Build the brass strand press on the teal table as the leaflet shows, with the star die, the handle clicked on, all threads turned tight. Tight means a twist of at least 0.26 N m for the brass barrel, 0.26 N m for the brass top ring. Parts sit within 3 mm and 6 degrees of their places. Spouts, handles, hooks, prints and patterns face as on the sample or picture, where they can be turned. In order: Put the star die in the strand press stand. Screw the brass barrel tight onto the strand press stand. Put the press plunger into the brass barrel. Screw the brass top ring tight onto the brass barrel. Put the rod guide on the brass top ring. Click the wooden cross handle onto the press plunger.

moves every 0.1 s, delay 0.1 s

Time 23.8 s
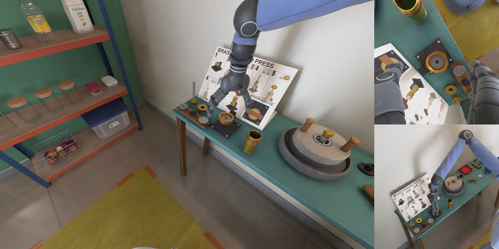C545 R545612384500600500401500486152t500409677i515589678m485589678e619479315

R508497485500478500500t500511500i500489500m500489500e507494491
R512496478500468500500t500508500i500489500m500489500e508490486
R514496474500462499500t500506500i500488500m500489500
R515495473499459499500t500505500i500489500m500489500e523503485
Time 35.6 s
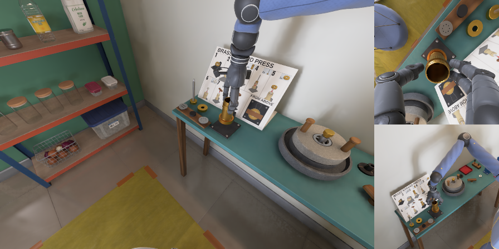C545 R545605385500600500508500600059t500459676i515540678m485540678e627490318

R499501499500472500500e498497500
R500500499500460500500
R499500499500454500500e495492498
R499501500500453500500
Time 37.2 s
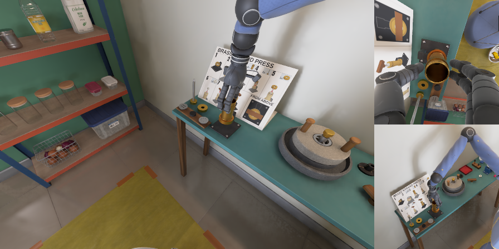C545 R545605385500600499449499414059t500459676i515540678m485540678e615470311

R498500499500451500500
R498500499500451500500e484490500
R498501498500451499500
R498500499501450500500
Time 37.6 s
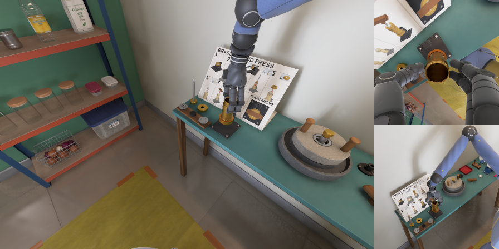C545 R545605385500600499520499402059t500459676i515540678m485540678e608464309

R498500499501450500500e484491499
R499500499500451500500
R498500499500451499500
R498501499500451500500e481492500
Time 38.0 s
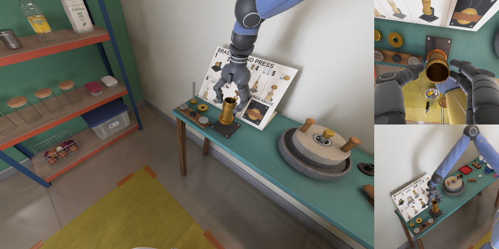C545 R544605385500600499582499443059t500459676i515540678m485540678e601458306

R499500499500449500500
R499500499500449500500
R499500499500449500500
R499500499500449500500e480494500
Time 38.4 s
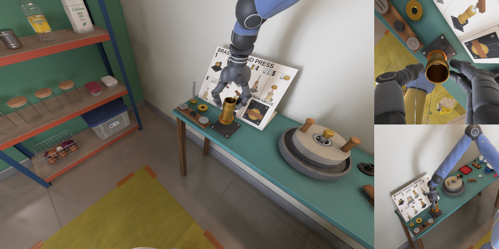C545 R544605385500600499599500516059t500459676i515540678m485540678e592452303

R499500499501451500500e485497501
R498500498500453499500t500503501i500497500m500497500e497503505
R499500498500462499500t500504501i500495500m500495500e512510509
R500501499500473500500t500505500i500495500m500495500e520515511
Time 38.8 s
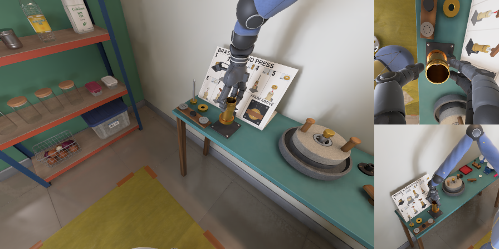C545 R545604385501600500564499577056t500460677i515539678m485539678e586448301

R500501499500485500500t500505500i500495500m500495500e516514510
Rt500506500i500495500m500495500
Rt500501500i500495500m500495500
Rt500505499i500496499m500496499
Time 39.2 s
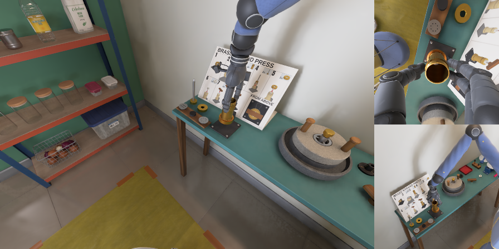C545 R545604385500600500548499588048t500464677i515534678m485534678e591451302

R498501500500502500500t500516495i500488496m500488496
R498501499500511500500t500527491i500480494m500480494e518516512
R498500499500522500500t500530489i500478493m500477493e533526516
R499500499500535500500i500477493m500476493
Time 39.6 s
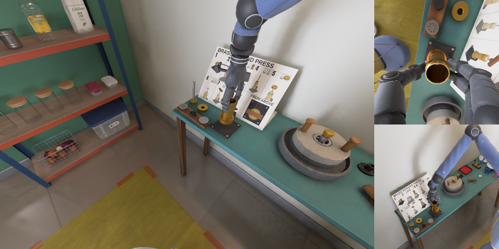C545 R545605385501600500557499582045t500466676i515533678m485533678e594453303

R499500499500545500500
R499500499500549500500
R499500499500550500500
R499500499500550500500
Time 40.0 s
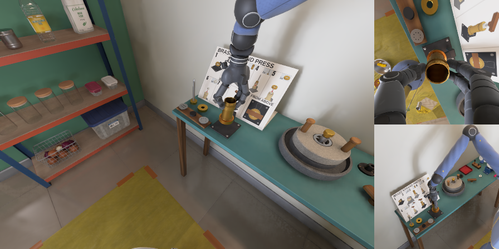C545 R545605385501600500596499528044t500466676i515533678m485533678e605461307

R499500498500550500500e515519510
R499500498500550501500
R499500498500550500500
R499500497500549500500e512518510
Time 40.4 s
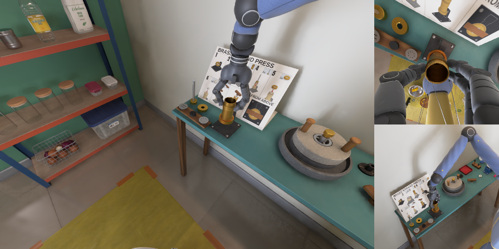C545 R545605385500600499589500455044t500466676i515532678m485532678e612468310

R499500497500550500500
R499500497500550500500
R498500497500550500500e511519508
R498500497500549500500
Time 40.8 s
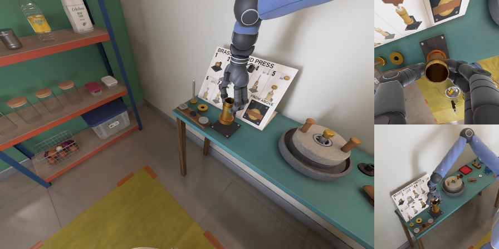C545 R545605385500600499534499406044t500465676i515532678m485532678e617474312

R498500498500549500500e510518508
R498500498501548500500
R498500498501548500500e509517507
R498500498500548500500
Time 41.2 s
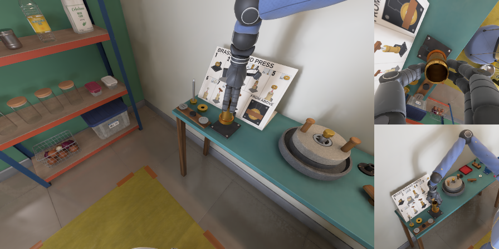C545 R545605385500600500462500408044t500465676i515531678m485531678e622480314

R498500498500547500500e507516507
R497500498500547500500
R497500498500548500500e506516507
R498500498500548500500
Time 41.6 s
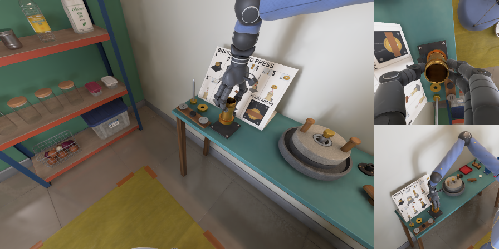C545 R545605385499600499410499456044t500465676i515531678m485531678e625486316

R498500498501548500500e505515506
R498500499500547500500
R498500499500547500500e503514507
R498500499500548500500
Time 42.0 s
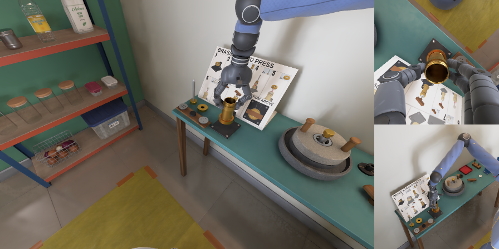C545 R545605385499600500403499526044t500465676i515531678m485532678e628491317

R498500499500548500500e503514506
R498500499500548500500
R498500499500547500500e502513506
R498500499500547500500
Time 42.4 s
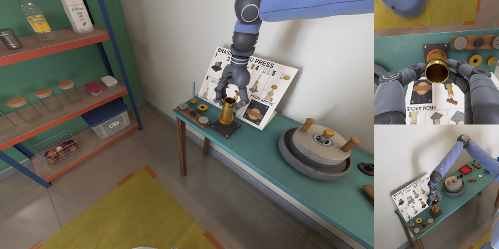C545 R544605385500600501445499584044t500465676i515532678m485532678e630496319

R498500499500542500500e499503503
R499500499500534500500t500529490i500480494m500479493e493487498
R499500499500523500500t500514497i500490498m500490498e491483496
R499500499500511500500t500499500i500500501m500500501e493488497
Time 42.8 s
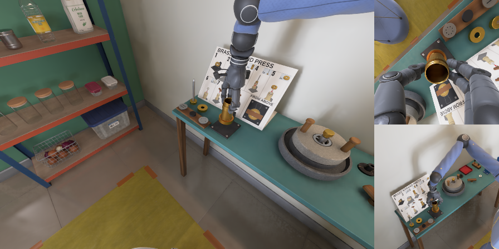C545 R544606385500600500500500600045t500465676i515532678m485532678e629495319

R499500499500500500500t500498500i500501500m500501500e493488497
R499500499500491500500t500497500i500502500m500502500e493490498
R498500499500477500500t500497499i500503499m500503499
R498501499500462500500t500496500i500506500m500506500e495494499
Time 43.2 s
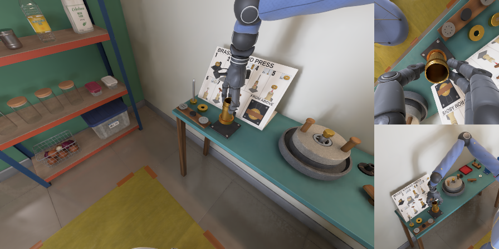C545 R545605385500600500495500600051t500462677i515535678m485534678e626488317

R499501499500454500500t500496500m500507500
R499500499500455500500t500499500m500504500
R499500499500457499500m500501500
R498500499500456499500
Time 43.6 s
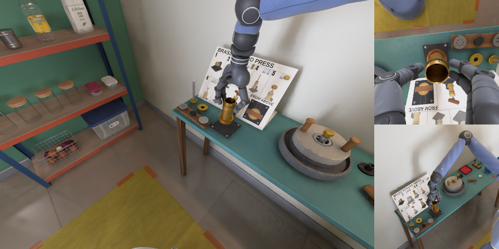C545 R545605385499600500435499576059t500458676i515539678m485540678e624484315

R498500499500453500500
R499500499500451500500
R499500499500451500500e492491499
R499501499500451500500
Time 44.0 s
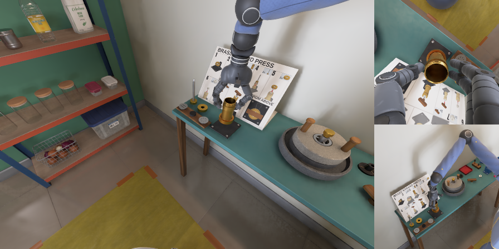C545 R544605385499600500401499515059t500459676i515540678m485540678e622480314

R498500499500450499500e490490499
R498501499500450499500
R498500499500451500500e488490499
R499500500500451500500
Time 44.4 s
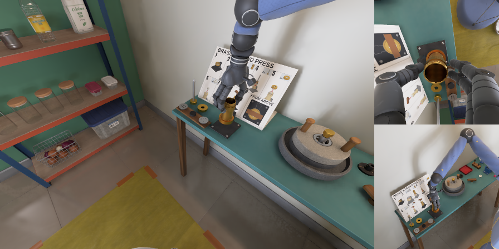C545 R544605385500600499418499443059t500459676i515540678m485540678e618475312

R499500499500451500500e488490499
R499500499500451500500
R499500499501451500500e486490499
R498500499501451500500
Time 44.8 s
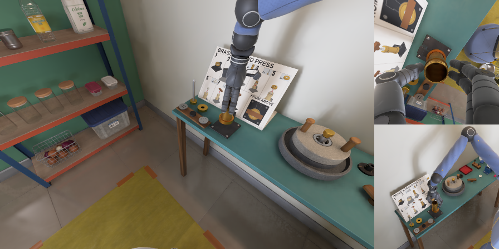C545 R545605385499600499478499402059t500459676i515540678m485540678e612468310

R498500499500451499500
R498500500500451499500e483491501
R499500500500450500500
R499500499500450500500e484491499
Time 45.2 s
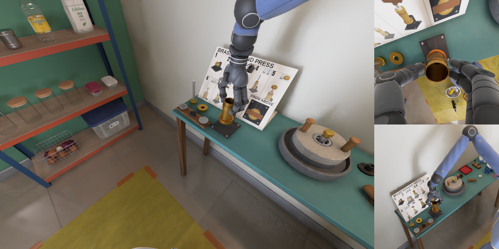C545 R544605385500600499550499414059t500459676i515540678m485540678e605462308

R499500499500451500500
R498500499500451500500e481492500
R498500499500450500500
R498501499501449500500
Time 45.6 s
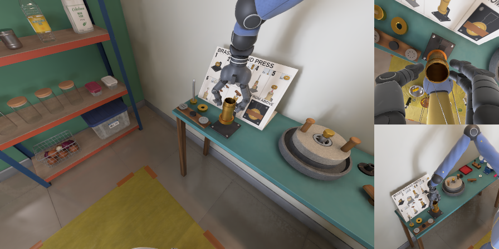C545 R545605385500600499596499471059t500459676i515540678m485540678e597456305

R499500499501449500500e481493500
R499500499500449499500t500502501i500497500m500497500
R499500499500458499500t500504501i500495500m500495500e494502505
R499501498500470500500t500505500i500495500m500495500e514513509
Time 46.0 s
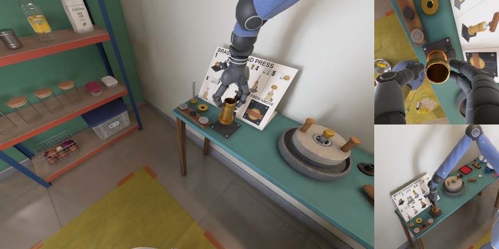C545 R545605385501600500589499545057t500460677i515539678m485539678e588450302

R500501499500484500500t500505500i500495500m500495500e517514510
Rt500506500i500495500m500500499
Rt500501500i500495500m500501500
R497500499500500500500t500504499i500498499m500497499
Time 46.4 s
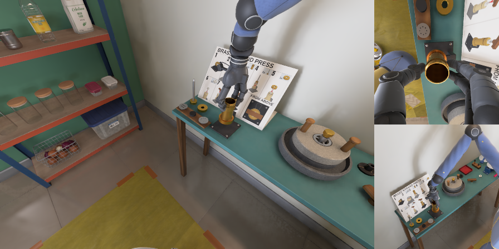C545 R544605385501600500578499562048t500464677i515534678m485535678e592452303

Rt500515496i500489497m500488498
R499501499500501500500t500525492i500480494m500479495
R499500499500510500500t500529489i500476492m500476493e519517512
R498500499500521500500i500477493e540533518
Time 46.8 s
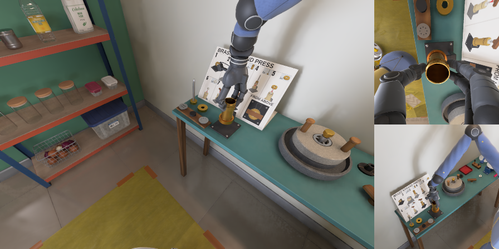C545 R545605385501600500579499561045t500466676i515533678m485533678e592452303

R499501499500534500500t500529489i500476492m500476493e550545522
R499500499500544500500i500476493
R499500499500548500500
R498500499500549500500
